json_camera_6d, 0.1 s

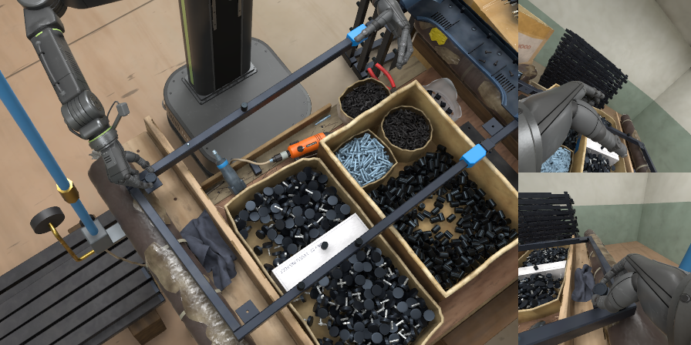R -243 12 1478, 66 34 67, 2 88 -47, 13, tips 14 21 104, 13 55 105, 6 38 54, -9 36 48, -18 35 44. L 249 -255 1384, -55 82 -19, -83 -51 21, 81, tips 13 10 103, 18 -89 104, 3 -89 105, -11 -90 102, -24 -88 86. Camera 1590, 3 -39 -92
{"right": {"position": [-0.243, 0.012, 1.478], "rotation": [0.747, -0.320, -0.582, 0.016, 0.885, -0.466], "gripper": 0.013, "thumb": [0.014, 0.021, 0.104], "index": [0.013, 0.055, 0.105], "middle": [0.006, 0.038, 0.054], "ring": [-0.009, 0.036, 0.048], "little": [-0.018, 0.035, 0.044]}, "left": {"position": [0.249, -0.255, 1.384], "rotation": [-0.074, -0.270, -0.960, -0.834, -0.511, 0.208], "gripper": 0.081, "thumb": [0.013, 0.010, 0.103], "index": [0.018, -0.089, 0.104], "middle": [0.003, -0.089, 0.105], "ring": [-0.011, -0.090, 0.102], "little": [-0.024, -0.088, 0.086]}}

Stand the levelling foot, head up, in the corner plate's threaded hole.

{"right": {"position": [-0.244, 0.015, 1.479], "rotation": [0.739, -0.207, -0.641, -0.083, 0.916, -0.392], "gripper": 0.000, "thumb": [0.015, 0.027, 0.103], "index": [0.014, 0.048, 0.104], "middle": [0.006, 0.038, 0.054], "ring": [-0.008, 0.036, 0.048], "little": [-0.018, 0.035, 0.044]}, "left": {"position": [0.248, -0.254, 1.384], "rotation": [-0.074, -0.270, -0.960, -0.834, -0.511, 0.208], "gripper": 0.081, "thumb": [0.013, 0.010, 0.103], "index": [0.018, -0.089, 0.104], "middle": [0.003, -0.089, 0.105], "ring": [-0.011, -0.090, 0.102], "little": [-0.024, -0.088, 0.086]}}
